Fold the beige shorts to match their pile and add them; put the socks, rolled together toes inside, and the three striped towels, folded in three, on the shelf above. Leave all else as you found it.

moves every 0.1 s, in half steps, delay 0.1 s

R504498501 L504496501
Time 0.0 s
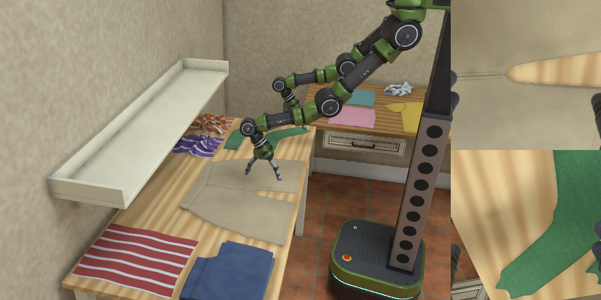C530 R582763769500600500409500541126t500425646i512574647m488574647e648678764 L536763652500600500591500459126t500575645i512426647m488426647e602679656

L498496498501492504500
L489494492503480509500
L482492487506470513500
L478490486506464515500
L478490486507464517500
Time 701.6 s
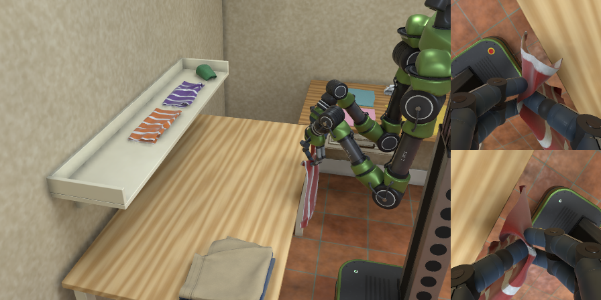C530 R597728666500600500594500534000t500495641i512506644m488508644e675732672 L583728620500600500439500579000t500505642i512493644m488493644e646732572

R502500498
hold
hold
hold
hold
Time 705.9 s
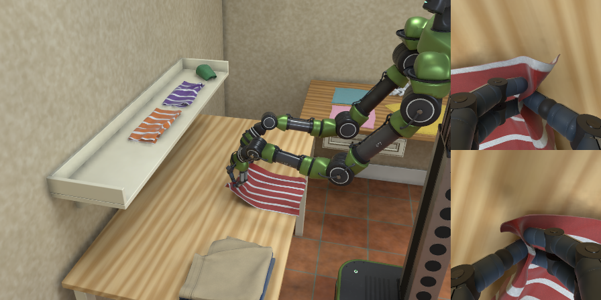C530 R518768688483598505597516520000t500495641i512506644m488508644e631717679 L504768642483598505430484569000t500505642i512493644m488493644e605717590

R460530512503500507500 L460530512503498507500
R460530512501500506500 L458530512501498506500
R460530512501500506500 L460530512501498506500
R462528512501502506500 L464528511501500506500
R475518506 L477518507
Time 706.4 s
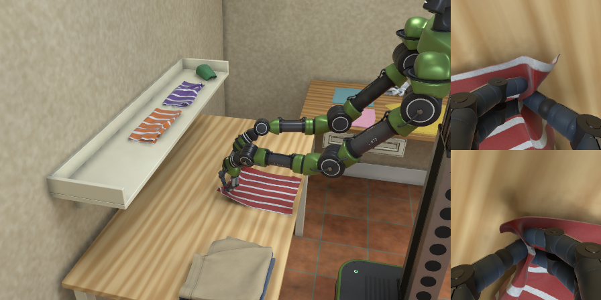C530 R508776691479598506596519520000t500495641i512506644m488508644e621710680 L494776645479598506429481568000t500505642i512493644m488493644e596709594

R490506502 L490506502501500504500
hold
hold
hold
hold
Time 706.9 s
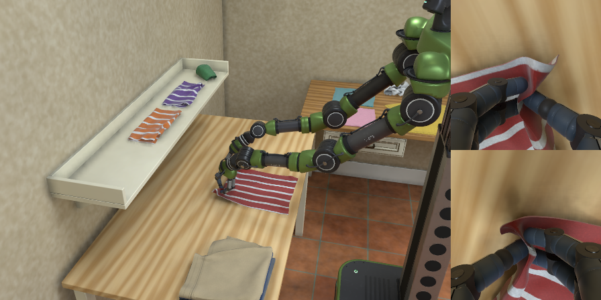C530 R504778692477597507596521519000t500495641i512506644m488508644e617705681 L491778646476597507430478568000t500505642i512493644m488493644e593706595

hold
hold
R504496499
hold
hold
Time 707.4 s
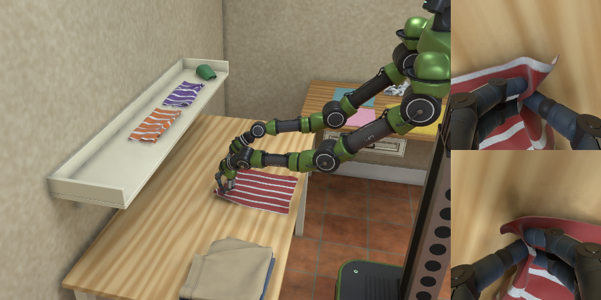C530 R504778692477597507596521519000t500495641i512506644m488508644e617705681 L491778646476597507430478568000t500505642i512493644m488493644e593706595

hold
R502502500501500504500 L502504500t500484491
R500508502501500506500t500509496i500493497m500492497 L500510502502498502500t500490494i500509496m500509496
R496510501501500506500t500496501i500503501m500502500 L496510501501498504500t500503500i500497500m500497500
R493508503501500506500t500488504i500509503m500508502 L494508501501500506500t500510503i500492502m500492502
R492502501501500506500t500480504i500517503m500516502 L491504503501500506500t500519503i500483502m500483502
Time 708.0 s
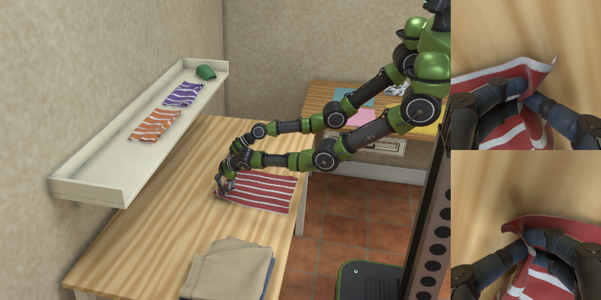C530 R504780692475596507595524520000t500494641i512507644m488508644e617706681 L490780646475597507430477567000t500506642i512493644m488493644e592704596

R490500498501500506500t500488503i500510502m500509502 L493500505501500506500t500511503i500490502m500490502
R490496497501500506500t500488501i500512501m500512501 L493494507503500507500t500512501i500488501m500488501
R492488497501500504500t500496500i500504500m500504500 L497488510t500504500i500496500m500496500
R499462496t500491500i500510500m500510500 L501464504t500510500i500490500m500490500
R509436495500500498500t500497500i500504500m500504500 L512436500498500498500t500504500i500497500m500496500
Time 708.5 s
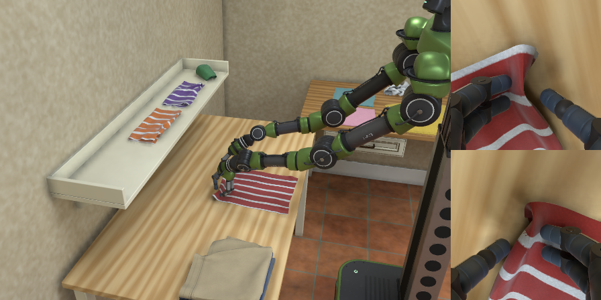C530 R501780692471595508594527520032t500475645i512523647m488523647e615703681 L488780648471595508431473567030t500524645i512477647m488477647e590702597

R536428491497500491500t500490500i500511500m500511500 L534426487497500491500t500510500i500490500m500489500
R562432489496502485500 L558432477496498485500t500508500i500492500
R579442488495504481500 L572442469495496481500
R577448488495504481500 L572448469495496481500i500496500
R554464492 L550464477
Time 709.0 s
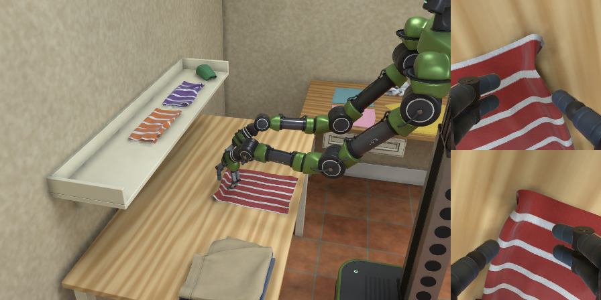C530 R511765690478597506596520518054t500464645i512535647m488535647e627714679 L497766644479598506428480567053t500536645i512466647m488465646e601714592

R527482496
hold
hold
L502498500
R508498499498500498500t500497500i500503500m500503500 L509496497500500498500t500503500i500497500m500497500
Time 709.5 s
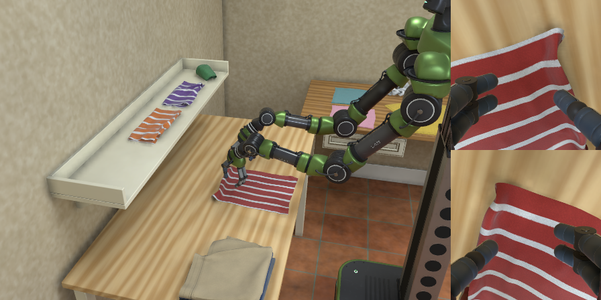C530 R515762689482598505597516517055t500464645i512535647m488535647e629716679 L502763642483598505427484566054t500536645i512465647m488465646e603715591

R534498491499500496500 L534496489499500494500
R563498483497502491500 L562498479498498490500
R584500479496502487500m500501500 L581498474496498487500
R590498478494502485500 L589498471496498487500
R590498478494502485500 L589498471496498487500
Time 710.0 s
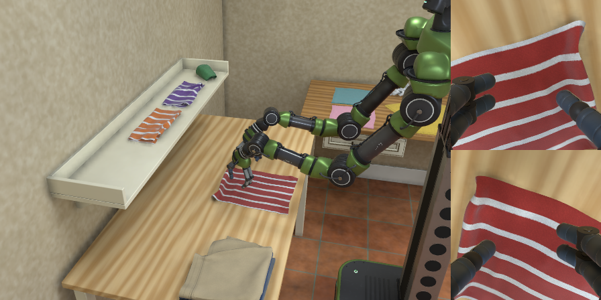C530 R526762686488599503598511516060t500461645i512538647m488538646e637721678 L512762639489599503426490566060t500539645i512462647m488462646e611721588

R588500477496502485500 L589500471496498485500
R588500477496504485500 L587498471496498485500
R584500479496504485500 L583498472496498485500
R559500485 L560498481496498489500
R531500493499500494500
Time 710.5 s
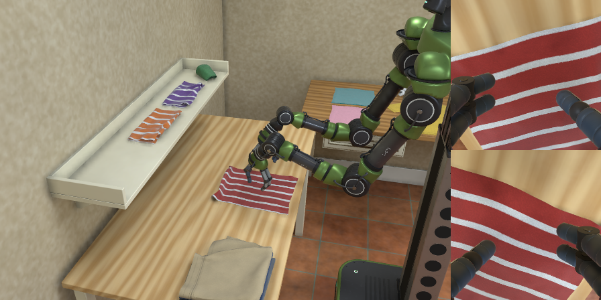C530 R544762682498600500599502514060t500461645i512538647m488538646e647727676 L530762633498600501424498565060t500539645i512462647m488462646e620727583

R509500497
hold
hold
hold
hold
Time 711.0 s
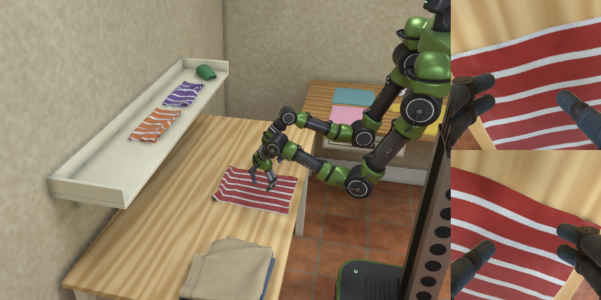C530 R548763681501600500599499514060t500461645i512538647m488538646e649727676 L534763632501600499424501565060t500539645i512462647m488462646e622727583

hold
hold
L502498500
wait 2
R504514499500502500500 L503514494500498500500
R505530497500504498500 L502530490500496500500
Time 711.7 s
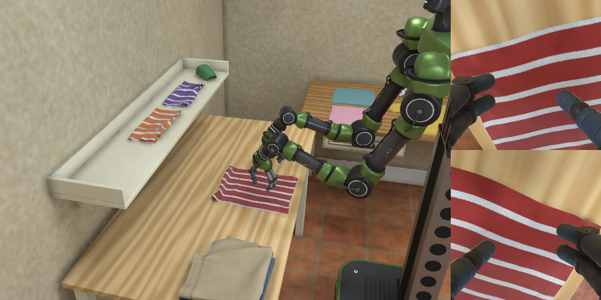C530 R548763681500600500599500514060t500461645i512538647m488538646e649727676 L534762632501600499424501565060t500539645i512462647m488462646e622727583

R507542495500506498500 L500544488500494500500
R505544495500506498500 L500546488498492498500
R507546497500508498500 L500546488498492498500
R507546497 L500546488498494500500
R507544497500504500500 L502544490500496500500
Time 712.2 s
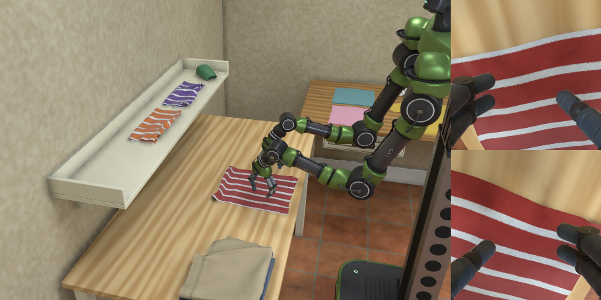C530 R549772680502600500600498509060t500461645i512538647m488538646e651728675 L533772629502600499420503561060t500539645i512462647m488462646e624728582

R504542499500502500500 L501542494
R502540500 L503542496
R500538500 L502540498
R502526500 L502526498
hold
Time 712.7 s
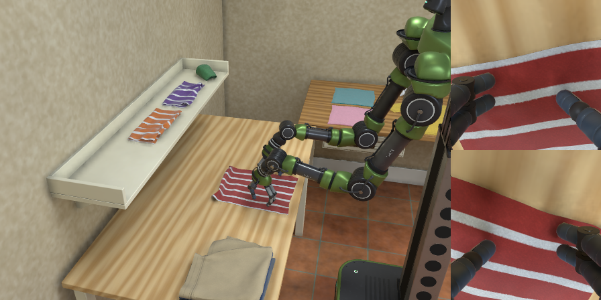C530 R549781680503600500600497508060t500461645i512538647m488538646e651728675 L533781628502600499420503560060t500539645i512462647m488462646e624728581

R502502498
hold
hold
L500500500
R500502498 L500504500
R501504496 L502508500
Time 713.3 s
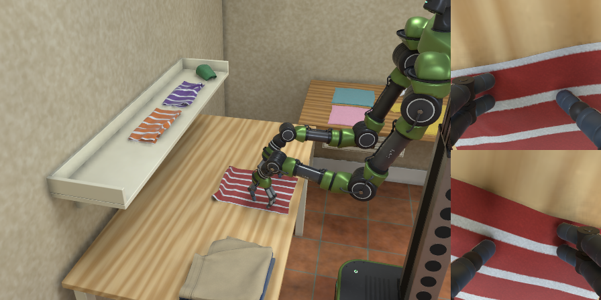C530 R549783680503600500600497508060t500461645i512538647m488538646e652729675 L533783628502600499420502560060t500539645i512462647m488462646e625729581

R501506496 L502508500
R502506498 L502508498
R502506500 L502510498
R502506500
R502508500 L502508498
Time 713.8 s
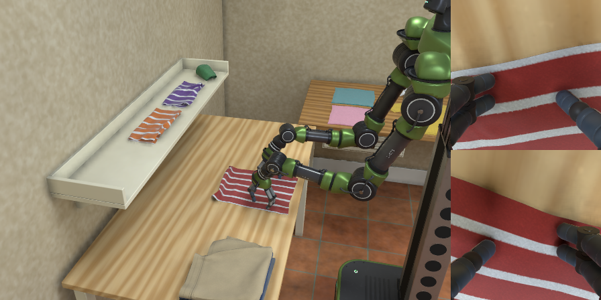C530 R549784679502600500600498508060t500461645i512538647m488538646e652728675 L533784628501600499420501560060t500538645i512462647m488462646e625728581

Rt500503500i500497500m500498500 Lt500497500i500502500m500502500
Rt500509499i500493499m500493499 L502506498t500491499i500506499m500506499
Rt500515497i500488498m500489498 Lt500486498i500511499m500510499
Rt500514497i500488498m500489498 Lt500486498i500511499m500510499
R504504501t500513498i500488499m500490499 L505506497t500487498i500512499m500511499
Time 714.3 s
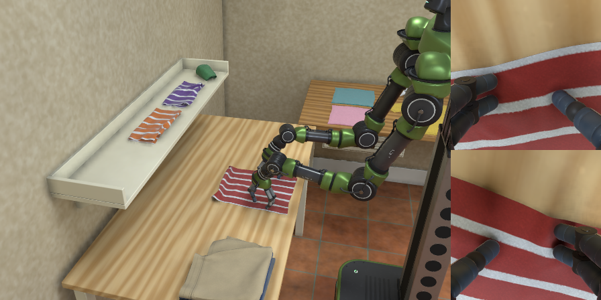C530 R549784680502600500600498508048t500468644i512533646m488532646e651728675 L533784628501600499420501560048t500532644i512466646m488467646e624728581

Rt500506500i500493500m500494500 Lt500493499i500508499
Rt500502501m500497501 Lt500497500i500505500m500504500
R502504502t500496502i500502501m500502501 L502506498t500504502i500499501m500498501
Rt500491503i500506502m500506502 Lt500509503i500495502m500494502
Rt500490502i500507501m500507501 Lt500510503i500493502m500493502
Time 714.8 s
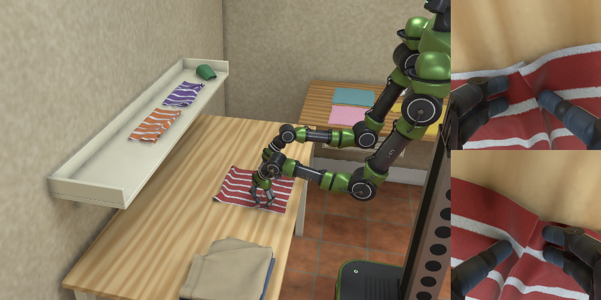C530 R549784680502600500600498508029t500478643i512524645m488524645e651728675 L533784628502600499420502560029t500522643i512476645m488476645e624729581

Rt500490502i500507502m500507501 Lt500511502m500493501
Rt500491502m500506501 Lt500510502i500494501m500494501
Rt500492502i500504502 L502508498t500509501i500495501m500495500
Rt500492501i500504501 Lt500508501i500495501
Rt500501500i500499500m500498500 Lt500499500i500501500m500502500
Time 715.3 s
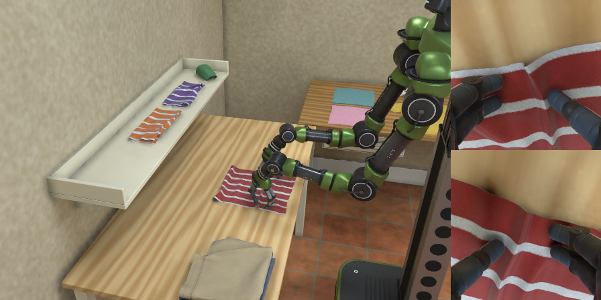C530 R549784680502600500600498508045t500469645i512530647m488532647e651728675 L533784628501600499420501560045t500531645i512470646m488469647e624728581

R504508501t500508499i500495499m500494499 L503508496t500491499i500506499m500508499
R504506501t500514497i500490498m500490498 L503506496t500483496i500512497m500514497
Rt500517495i500488497m500488497 Lt500479494i500516496m500516496
Rt500518494i500486496m500486496 Lt500482494i500515496m500515496
Rt500510498i500491499m500491499 L502504498t500492498i500509499m500508499
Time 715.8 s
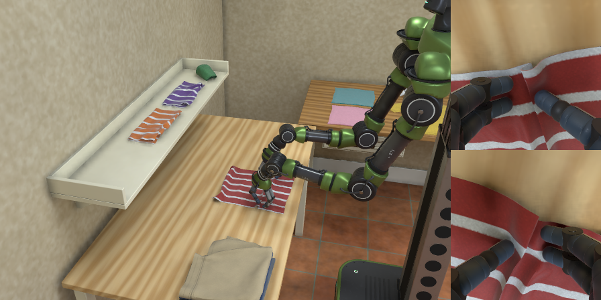C530 R549784680502600500600498508021t500483642i512521644m488521644e651729675 L533785628502600499420502560015t500514641i512482643m488482643e625729581

R502502500t500502501i500496500m500497500 Lt500500502i500502501m500502501
R502502500t500497503i500500502m500500502 L502502498t500504504i500499503m500498502
R502504500t500496503i500502502m500501502 L502504498t500505504i500497503
Rt500496503m500502502 L502506498t500505503m500497502
R502508500i500502502 L502508500t500505503
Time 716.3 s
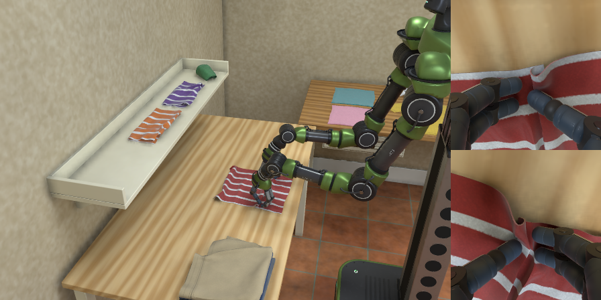C530 R549784680502600500600498508010t500487642i512515644m488515645e651728675 L533784628502600499420502560006t500510642i512488644m488486644e625729581

R502508500t500496502i500502502 Lt500506503i500496502m500498502
Rt500495502i500503502m500503501 Lm500497502
R502508500t500493502i500505501m500505501 L502508498t500509503i500494502m500495502
Rt500490503i500507502m500506502 Lt500512503i500491502m500492502
R502506500t500490502i500508501m500506501 Lt500512503i500491502m500491502
Rt500489503i500508502m500506502 L502508498t500513503i500491502m500491502
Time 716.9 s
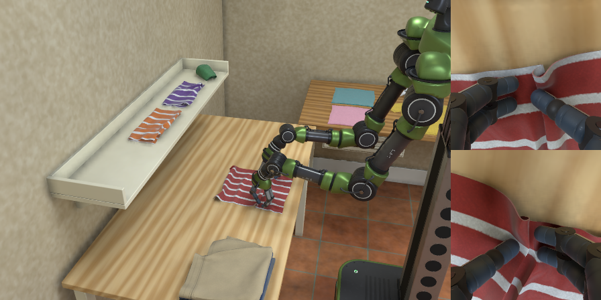C530 R549784680502600500600498508019t500483644i512518645m488519646e651728675 L533784628502600499420502560016t500515643i512483645m488483646e624728581

Rt500489502i500507501m500506501 Lt500513503i500492502m500492501
Rt500490502i500506501 L502508498t500513503i500492502m500492501
R504508501t500491502i500504501m500504501 Lt500513503i500492502m500493501
Rt500500501i500500501m500499500 L502506498t500503501i500500501m500501500
Rt500509498i500493499m500492498 Lt500495499i500505499m500507499
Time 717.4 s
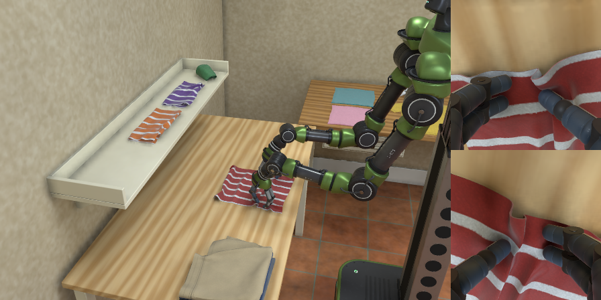C530 R549784680502600500600498508031t500476645i512524646m488524647e651728675 L533784628501600499420502560028t500521644i512478646m488475646e624728581

R502506502t500517494i500487496m500486496 L502508498t500488497i500510497m500513497
Rt500519492i500484495m500484495 Lt500485495i500512496m500514496
R502504500t500516493i500485495m500486495 Lt500484494i500513496m500514496
R502502500t500508498i500492498m500492498 Lt500491497
Rt500502501i500497500m500497500 Lt500498501i500503500m500503500
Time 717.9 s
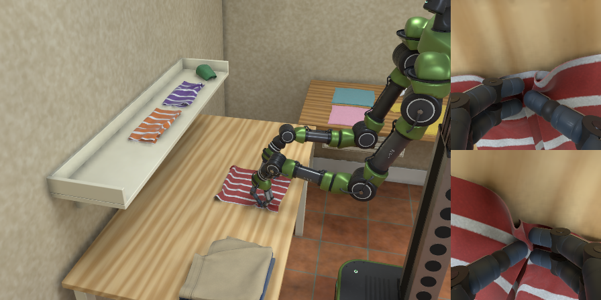C530 R549785680503600500600497508000t500493639i512511643m488510643e651729675 L533785628502600499420502560000t500504639i512492642m488492643e625729581

R504504501t500499502i500500501m500499501 L502502498t500503503i500499502m500500501
Rt500497502i500500501m500500501 L502506498t500505504i500497503m500498502
Rt500496503i500502502m500501502 Lt500505503m500497502
R502508500t500496503i500503502m500503502 Lt500505503i500496502m500497502
Rt500496502 Lt500505503i500496502m500497502
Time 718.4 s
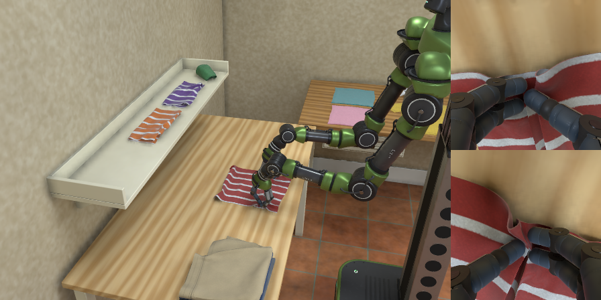C530 R549785680502600500600498508003t500490643i512511644m488510644e651728675 L533785627502600499420502560000t500507642i512492644m488491644e625729581

Rt500496502i500503502 Lm500497502
R502508500t500495502i500504502m500504502 Lt500507503i500495502m500495502
Rt500496502m500503502 Lt500507503i500495502m500496502
Rt500501500i500500501m500499500 Lt500508504i500495503m500495503
R504506501t500505498i500496499m500496499 L502508498t500509504i500495503m500495503
Rt500507498m500495499 L502508498t500509504i500495503m500494503
R502506500t500512495i500491497m500491497 Lt500502501i500499501m500499501
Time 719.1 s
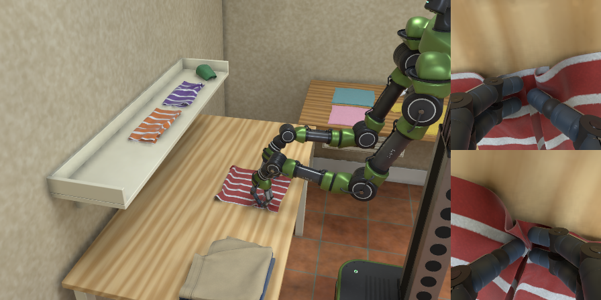C530 R549784680502600500600498508001t500491643i512510644m488509644e651728675 L533784628501600499420502560006t500511644i512488646m488488646e624729581

Rt500515493i500489496m500488495 Lt500494498i500505498m500505498
L504508499t500489495i500509496m500510496
R502506498t500513494m500489496 Lt500489495
Rt500516491i500488495m500486494 L502504498t500487493i500511496m500512495
Rt500517491m500485494 Lt500485492i500512495m500514494
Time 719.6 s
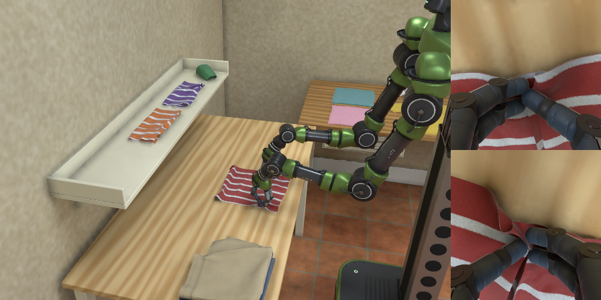C530 R549785680502600500600498508000t500493642i512508644m488509644e651728675 L533785627502600499420502560000t500504641i512495643m488493644e625729581

Ri500487495 Lt500485492
Rt500517491 L502506500i500510495m500514494
hold
Ri500487494m500485493
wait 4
Rt500514492i500489495m500487494 Lt500489494i500508496m500512495
Rt500505498i500496499m500495498 Lt500498499i500501500m500504498
Rt500494502i500505501m500504501 Lt500510504i500491503m500495502
Rt500490503i500508502m500507502 Lt500514505i500488504m500491503
Rt500489504i500508503m500508503 Lt500515505i500488503m500490503
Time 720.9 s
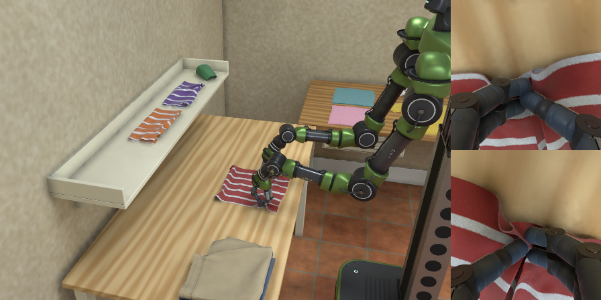C530 R549784680502600500600498508000t500492643i512509644m488509645e651728675 L533785627502600499420502560000t500506642i512494644m488493644e624729581

Rt500489504i500508503m500508503 Lt500514504i500489503m500489503
Rt500490503i500507502m500508502 Lt500512504i500490503m500491503
Rt500491503i500506502 Lt500511503m500493502
R502508500t500488502i500509502m500509501 Lt500513503i500489502m500490502
Rt500489502m500508501 L502510500t500514502m500491501
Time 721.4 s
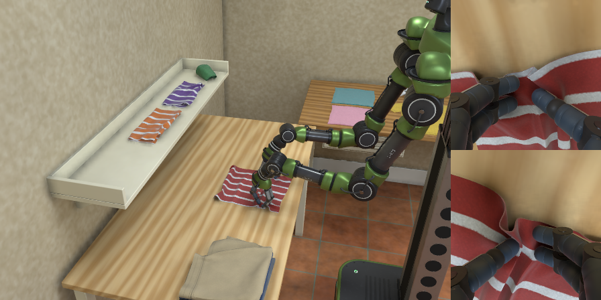C530 R549784680502600500600498508014t500485645i512515646m488516647e651728675 L533784628501600499420502560013t500515645i512485646m488485647e624728581

R502508498t500489502i500508501 L502508500i500490502m500492501
R502506498 Lt500511502i500493501
Rt500490502i500508501m500505500 L502506500t500514502i500490501m500492500
Rm500504500
Rt500489501i500508500m500502499 Lt500516502i500488501m500491500
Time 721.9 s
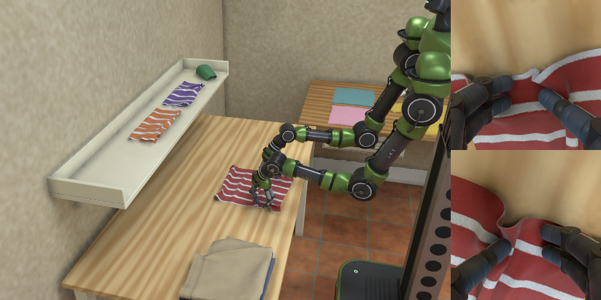C530 R549784680502600500600498508030t500477646i512523647m488524647e651728675 L533784628502600499420502560027t500522645i512478647m488477647e624729581

Rm500499499 L502506500t500513501i500491500m500499500
Rt500488500i500508499m500502500 Lt500513501i500497500m500499500
R502506498m500502500 Lt500510500i500503499m500501500
Rt500489499m500505500 L502506500t500510500i500501499m500498500
Ri500499500
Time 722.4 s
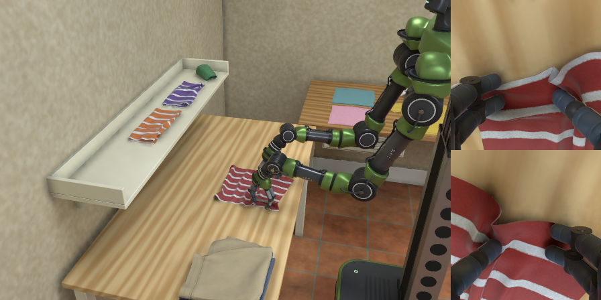C530 R549784680502600500600498508048t500465646i512534647m488527647e652729675 L533784628501600499420501560049t500537646i512470647m488472647e625729581

R502506498t500491499i500501500m500506500 Lt500508500i500496500m500495500
Rt500494500i500500501m500505500 L504506501t500506500m500494500
R500506498t500493500i500504500m500507500 Lt500508499i500494500m500490499
Rt500495500i500505500m500507500 L502506502t500506500m500491500
Rt500493500i500509500m500507500 L502506502t500507500i500494500m500488500
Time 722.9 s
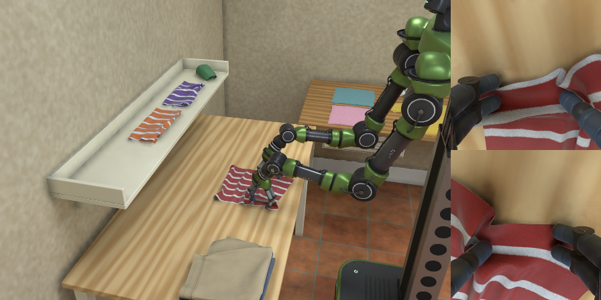C530 R549784680502600500600498508060t500457645i512534647m488534647e651728675 L533784628501600499420501560062t500544645i512465647m488465646e625729581

R502504498t500494501i500509500m500507500 Lm500490500
R502506498t500495501i500509500 Lt500504500
Rt500497501m500504500 L502506500i500501500m500498500
R502506498t500503500i500497500m500497500 Lt500493500i500506499m500507500
Rt500510500i500490500m500492500 Lt500486500i500511499m500513500
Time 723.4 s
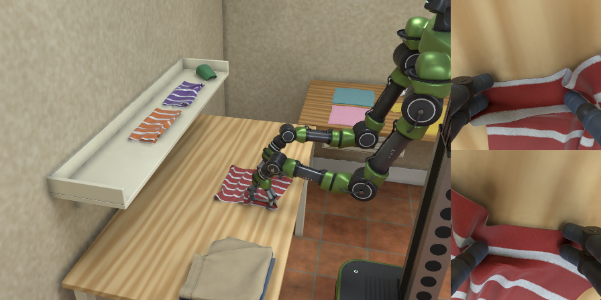C530 R549784680502600500600498508071t500454645i512543646m488541646e652729675 L533784628501600499420501559071t500547645i512461647m488455646e625729581

Rt500518498i500484498m500486498 Lt500479498i500514498m500517499
Rt500520497i500484498m500485498 Lt500484498
Rt500514498 Lt500490499i500507499m500509499
Ri500493500m500493500 Li500504501m500506500
Rt500502501 Lt500499501
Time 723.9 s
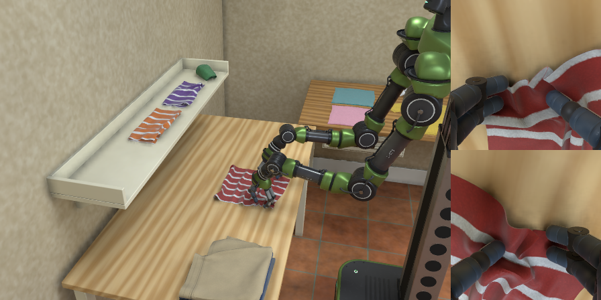C530 R549784679502600500600498508036t500473643i512526645m488526645e652729675 L533784628502600499420502560037t500528643i512476645m488472645e625729581

Rt500500502i500498501m500498501 Lt500501501m500502501
hold
Rt500499501m500499501 Lt500501501
R502498498500500498500t500498501i500500501m500500501 L502498498
R502482500501500496500t500496501i500504501m500504501 L502484498498500498500t500503501i500496500m500497500
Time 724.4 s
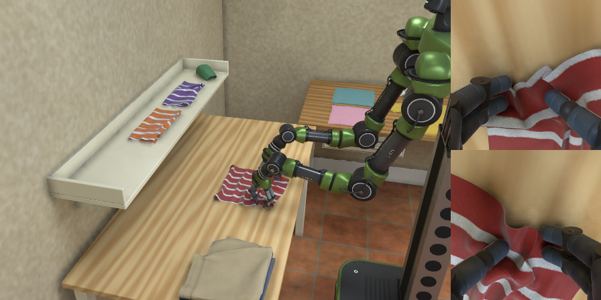C530 R549784679502600500600498508031t500475644i512523646m488523646e652729675 L533784628502600499420502560034t500527644i512478646m488475646e624729581

R502464500t500493501i500508501m500509501 L502466498496502497500t500506501i500491501m500493501
R500446502500498500500t500493501i500509500m500510500 L500446500498502500500t500506501i500490501m500492501
R500436502500496502500i500507500 L502436500500504502500
R500434502500496502500 L502432500502504502500i500496500m500497500
R500434502500496502500 L500434500502506502500
